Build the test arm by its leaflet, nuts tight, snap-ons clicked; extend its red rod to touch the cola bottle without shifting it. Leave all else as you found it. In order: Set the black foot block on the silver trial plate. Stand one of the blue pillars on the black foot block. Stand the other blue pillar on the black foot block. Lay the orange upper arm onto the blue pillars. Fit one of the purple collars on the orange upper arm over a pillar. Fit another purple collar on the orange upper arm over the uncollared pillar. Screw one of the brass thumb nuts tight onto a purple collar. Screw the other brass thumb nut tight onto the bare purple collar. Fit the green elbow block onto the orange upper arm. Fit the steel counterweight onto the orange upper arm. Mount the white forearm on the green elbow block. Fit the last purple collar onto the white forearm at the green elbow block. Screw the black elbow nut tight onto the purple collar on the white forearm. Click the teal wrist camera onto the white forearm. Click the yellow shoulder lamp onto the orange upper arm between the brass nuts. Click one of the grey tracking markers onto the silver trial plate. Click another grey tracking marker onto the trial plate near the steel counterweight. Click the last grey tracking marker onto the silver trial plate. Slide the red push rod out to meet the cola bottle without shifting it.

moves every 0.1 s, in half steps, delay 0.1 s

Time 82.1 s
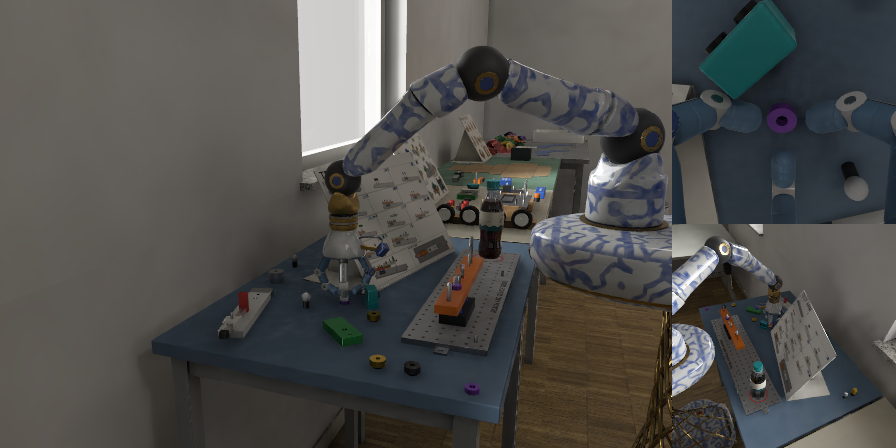C514 R503609530500600499412499453034t500475633i521512632m478512633e566497511

R500518500
R501508502
hold
hold
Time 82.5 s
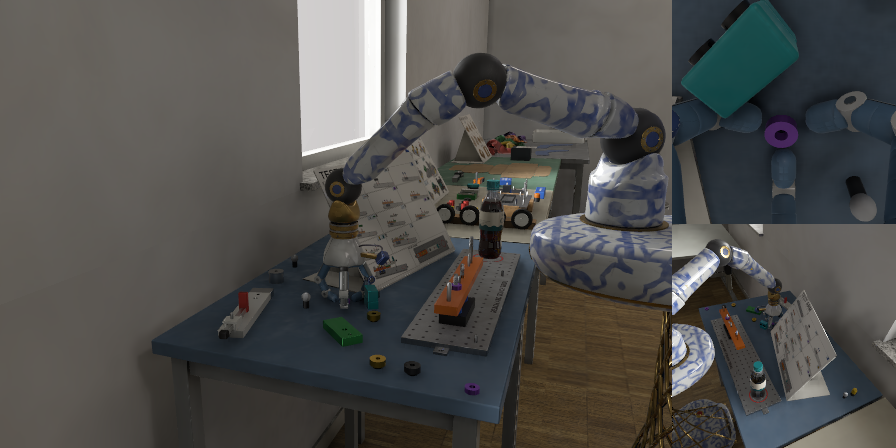C514 R503612529499600499412499453033t500475632i521512632m479512632e565500511

Rt500501500
Rt500505500i496498500m504498500
R503502501
Rt500504500m504498500
Rt500503501i496498501m504498501
Ri496498501m504498501
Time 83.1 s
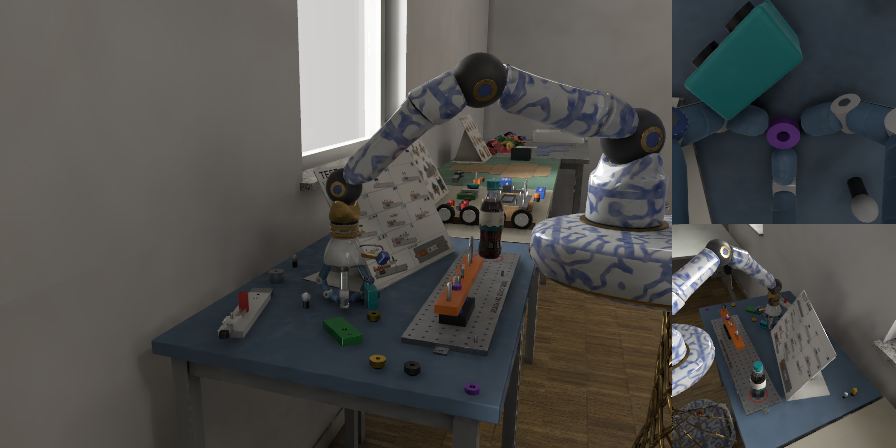C514 R503612530499600499412499453025t500480632i518510632m482510632e565500511

Rt500503500m504498500
Rt500504500i496497500m504497500
Rt500499500i499499500m501499500
Rt500502498i496497497m504497497
Rt500505496i492495494m508495494
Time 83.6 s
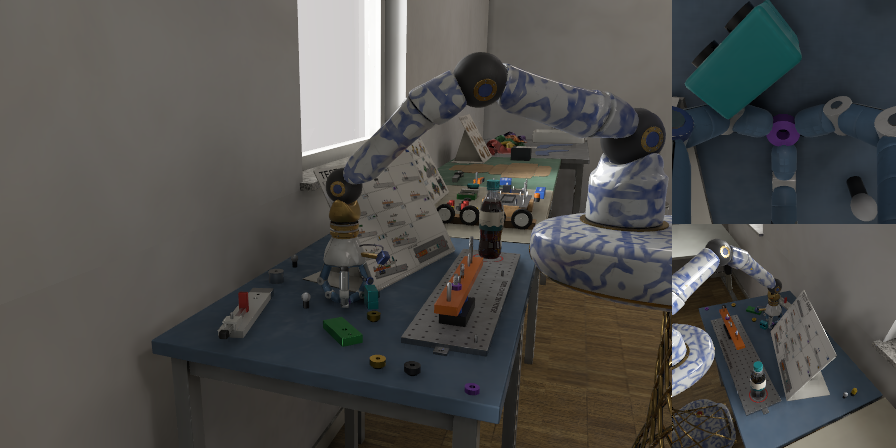C514 R503612530499600499412499453018t500483633i515508633m486508633e565499511

Rt500508495i489494492m510494492
Rt500507496i490495494m510495494
hold
hold
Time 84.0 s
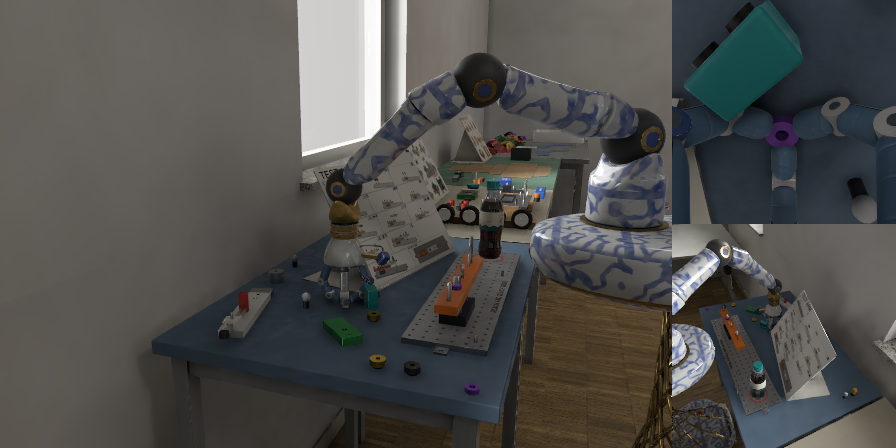C514 R503612530499600499412499453016t500483632i514508631m487508632e565500511

R503472503500508500500
R512444504500522500500
R540428499500550500500
R571428491499576498500
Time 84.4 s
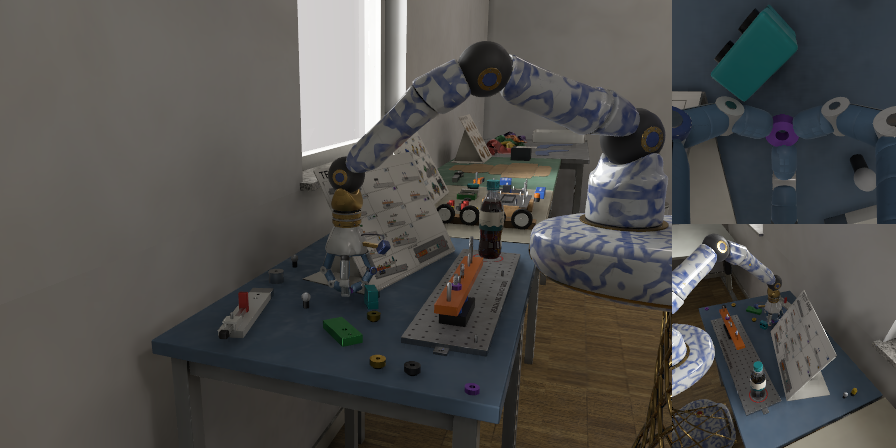C514 R507602530499600499404499471016t500483632i514508632m487508632e569491509

R596440478499588498500e562422447
R610454469499592498500e569428441
R617462465501592497500e574434443
R616466463501590496500e578442448
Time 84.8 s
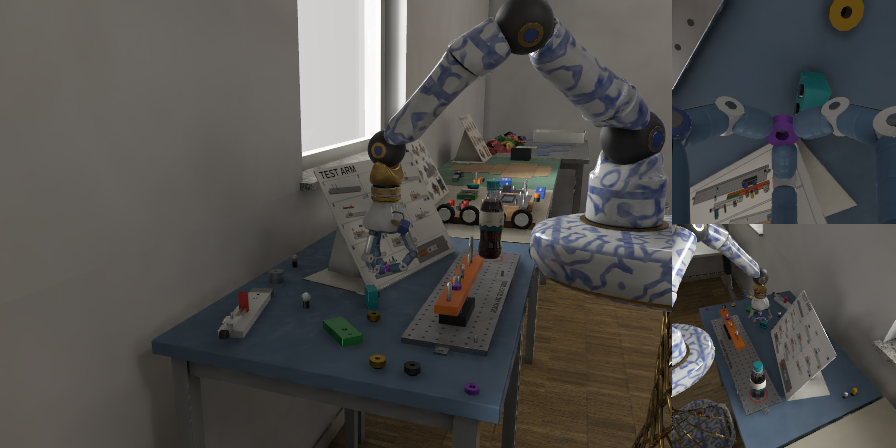C514 R527593525499600499405499530016t500483632i514508632m487508632e580477500

R616466461501592496500e585448450
R614466462501596497500m509494494e588454453
R598468465501594497500e583464459
R574476469501586496500e568480464
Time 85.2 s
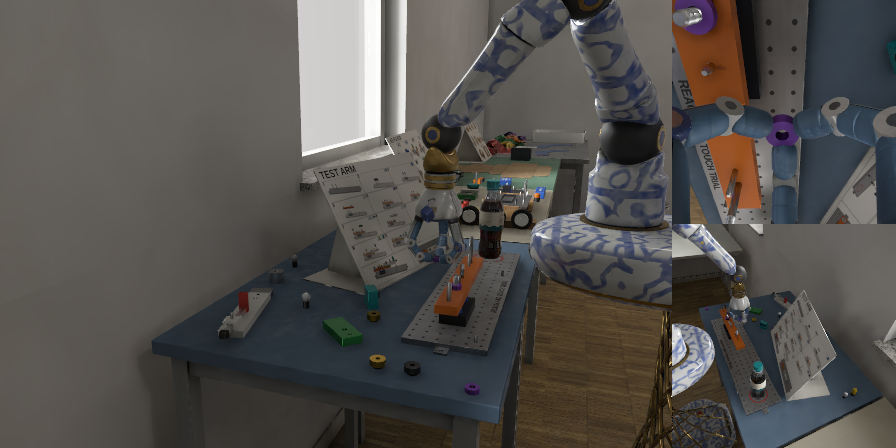C514 R552585516499600499447500585016t500483632i514508632m487508632e599465490

R545494478501562496500e538496470
R523508488501536497500e512506479
R509510495499516498500e500508487
Re498504494
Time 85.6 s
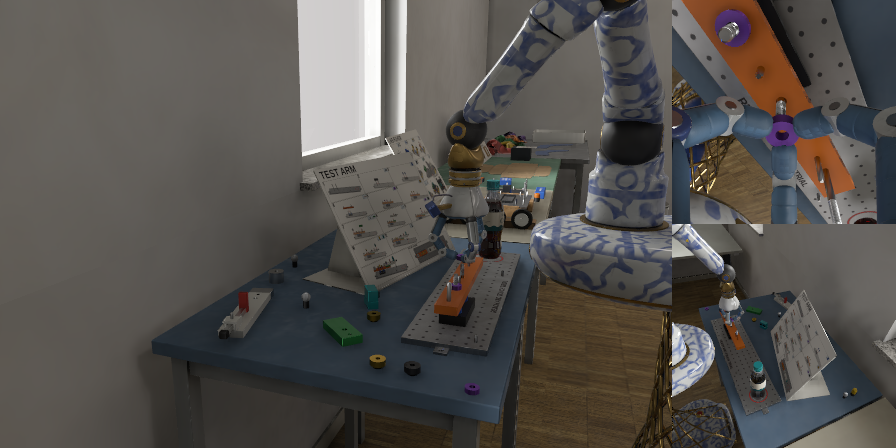C514 R561585512501600499484501599016t500483632i513508632m487508632e608462484

hold
R500500500500500500500
hold
R500502500
R498504501
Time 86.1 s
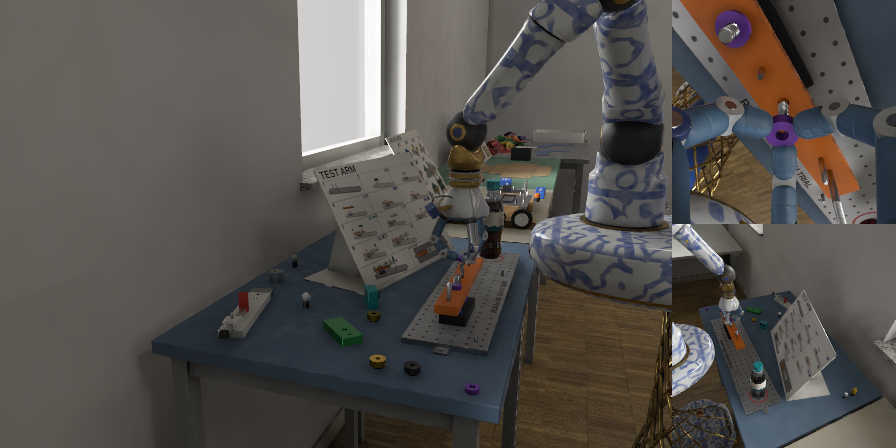C514 R561585512501600499485501599016t500483632i513508632m487508632e608463484

R498506501
R500506500
R500506500
R500506500
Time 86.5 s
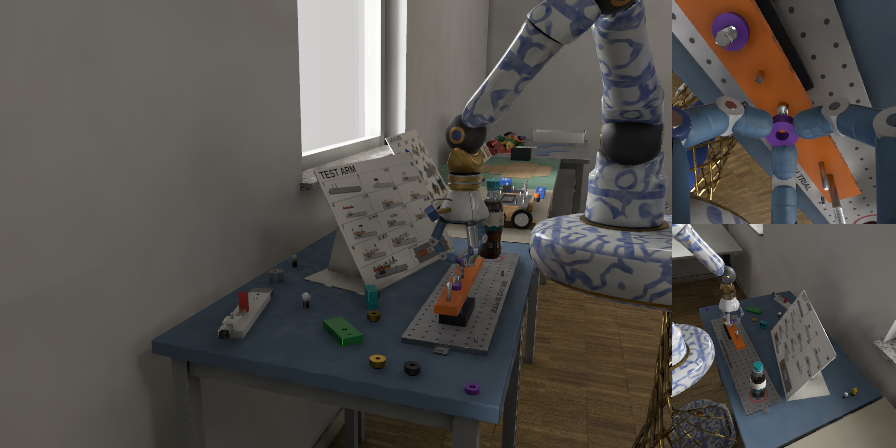C514 R561586512501600499485501599016t500483632i513508632m487508632e607464484

R500508500
R501510502
R501510502i491494494m509493493
R500510500
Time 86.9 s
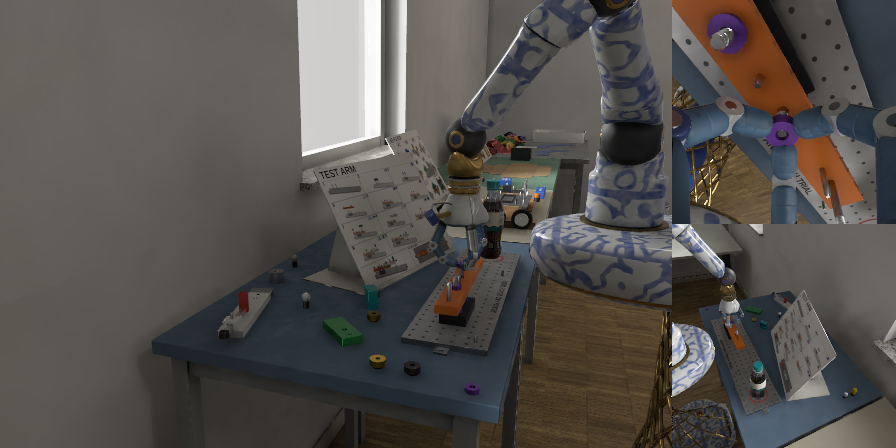C514 R561589512501600499485501599016t500483632i513508632m487508632e605465484

R500510500
R500510500
R500512500
R500512500
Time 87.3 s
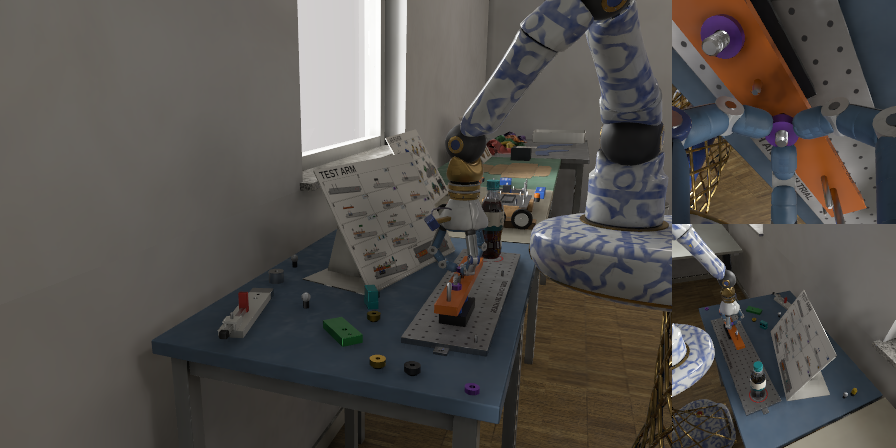C514 R561591512501600499485501599016t500483632i513508632m487508632e604466483

R500510500
R500508500
R500506500
R500506500
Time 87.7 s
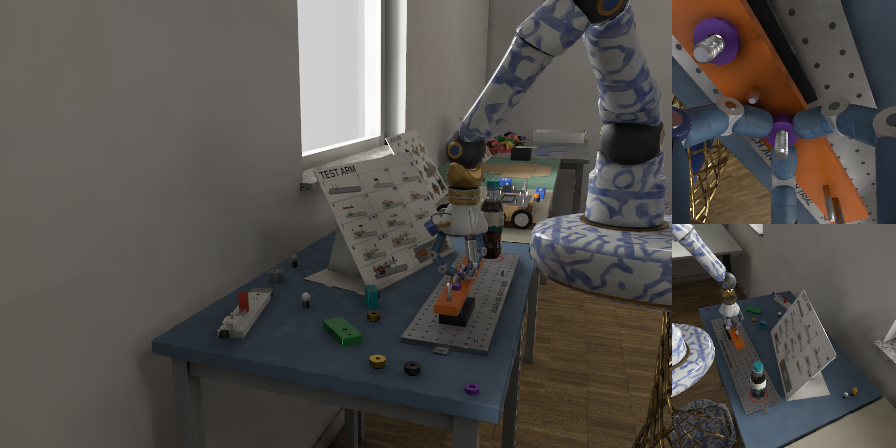C514 R561593512501600499485501599016t500483632i513508632m487508632e602467483

hold
R500500500
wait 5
Rt500506497i492494495
Rt500503498i496497497m504497497
Rt500499500i499500500m501500500
Ri501501500m499501500
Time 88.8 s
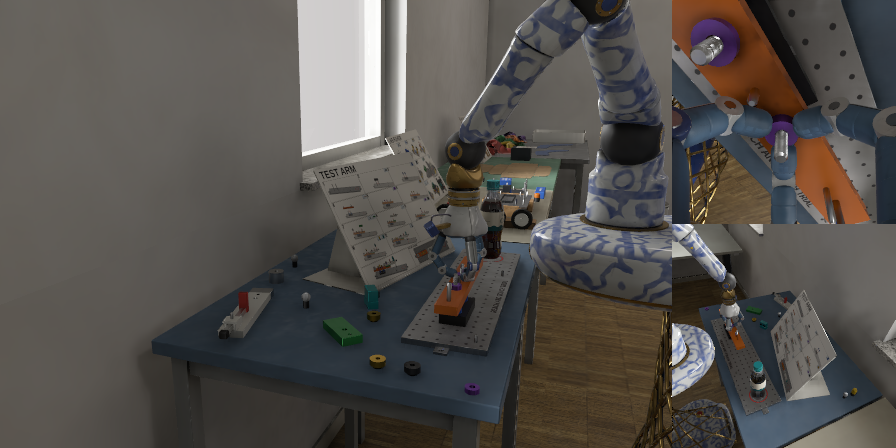C514 R561593512501600499485501599017t500482632i514508632m487508632e601467483

Rt500498500i502501500m498501500
Rt500498500i502501500m498501500
R501500502t500497500i503502500m497502500
Rt500494500i506504500m493504500
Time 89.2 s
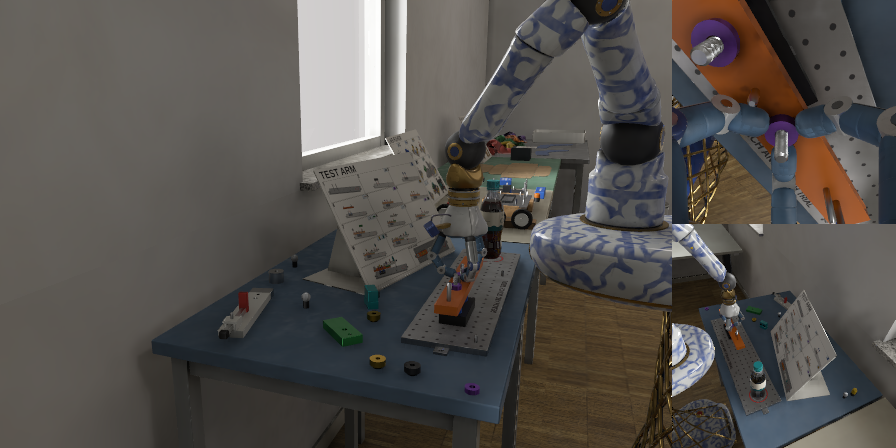C514 R561593512501600499485501599021t500480632i516509632m485509632e601467483

Ri506504501
Rt500497501i504502501m496502501
hold
hold
R500500500
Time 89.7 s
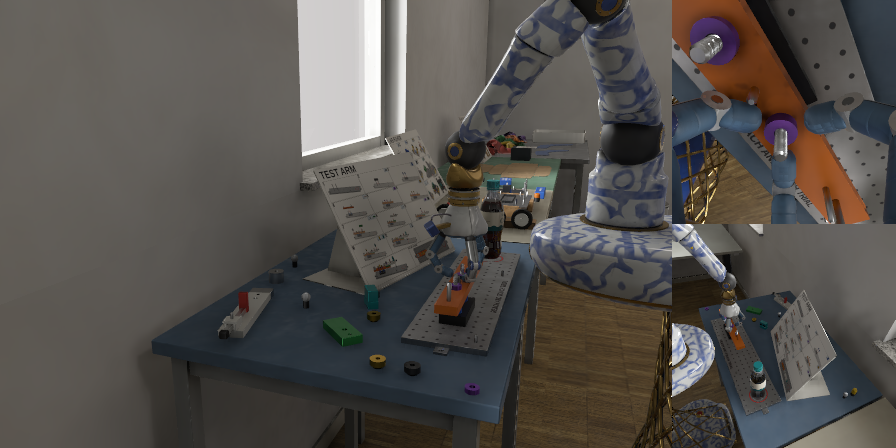C514 R561593512501600499485501599032t500475632i520512632m479512632e601467483

R500488500i501501501
R500472500
R502460499t500501500
R500458500
